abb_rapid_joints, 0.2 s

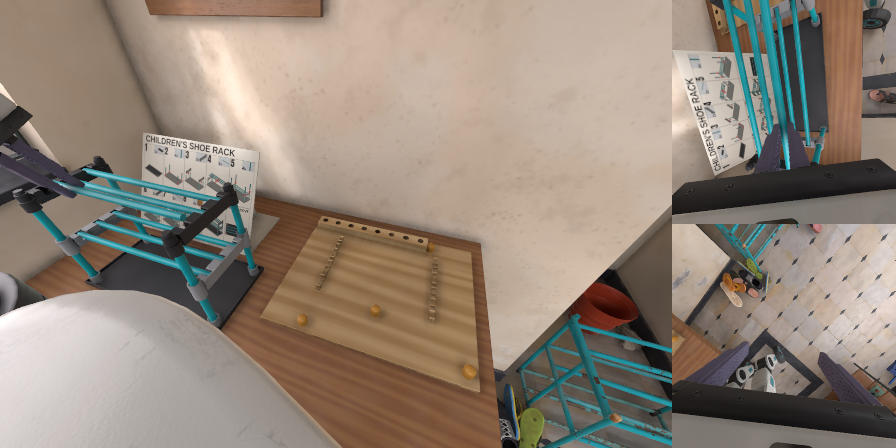R joints 30 107 -17 123 -70 93 -118, 300 -420 266, 0 0 -100, -57 -82 0, 128. L joints 95 130 -69 86 94 -93 -112, 138 737 298, 38 15 -91, -85 -33 -40, 13. Torso joints 395. Base. Head 40 40. Camera 135 55 574, 59 49 -64, 64 -77 0
T_ROB_R: MoveAbsJ [30.1,106.6,-17.4,123.3,-70.4,93.2,-118.1], vmax, fine, tool0;
T_ROB_R: g_MoveTo 128.0;
T_ROB_L: MoveAbsJ [95.2,130.2,-68.7,86.4,94.3,-93.0,-112.3], vmax, fine, tool0;
T_ROB_L: g_MoveTo 12.8;
Set_torso [394.9];
Set_base [0.0,0.0,0.0];
Set_head [40.0,39.9];

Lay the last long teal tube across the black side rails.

T_ROB_L: MoveAbsJ [95.3,130.1,-68.8,85.9,94.6,-93.0,-112.6], vmax, fine, tool0;
T_ROB_L: g_MoveTo 0.0;
Set_head [39.9,39.9];
